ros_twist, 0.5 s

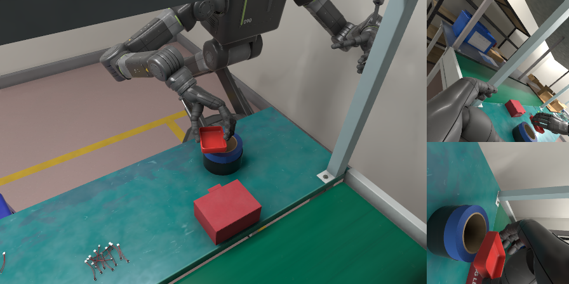R 487 -439 122, 59 -28 -76, 42 91 -1, 60, tips 15 9 124, 21 84 126, 4 84 126, -12 78 122, -27 80 109. L 492 38 229, -17 -97 -16, -98 18 -4, 96, tips 15 12 123, 21 -106 124, 4 -106 125, -13 -107 122, -28 -104 102. Camera 1023 -792 705, -61 40 -68, 54 84 1

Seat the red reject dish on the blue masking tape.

right_twist: {linear: {x: -0.018, y: 0.065, z: -0.054}, angular: {x: -0.01, y: 0.00, z: -0.15}}
right_gripper: {position: 0.045}
right_thumb: {thumb_x: 0.000, thumb_y: 0.000, thumb_z: 0.000}
right_index: {index_x: 0.000, index_y: 0.000, index_z: 0.000}
right_middle: {middle_x: 0.000, middle_y: 0.000, middle_z: 0.000}
right_ring: {ring_x: 0.000, ring_y: 0.000, ring_z: 0.000}
right_little: {little_x: 0.000, little_y: 0.000, little_z: 0.000}
left_twist: {linear: {x: 0.000, y: 0.000, z: 0.000}, angular: {x: 0.00, y: 0.00, z: 0.00}}
left_gripper: {position: 0.096}
left_thumb: {thumb_x: 0.000, thumb_y: 0.000, thumb_z: 0.000}
left_index: {index_x: 0.000, index_y: 0.000, index_z: 0.000}
left_middle: {middle_x: 0.000, middle_y: 0.000, middle_z: 0.000}
left_ring: {ring_x: 0.000, ring_y: 0.000, ring_z: 0.000}
left_little: {little_x: 0.000, little_y: 0.000, little_z: 0.000}
